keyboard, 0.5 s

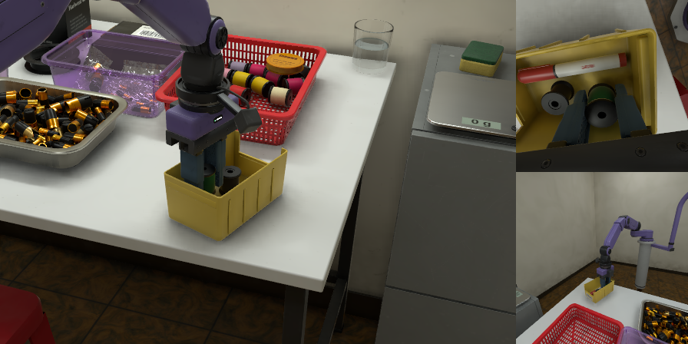R -58 520 807, 0 100 0, -59 0 -81, 33. Camera 567, 2 53 85, 100 -3 0

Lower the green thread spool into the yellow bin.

> f26 x10
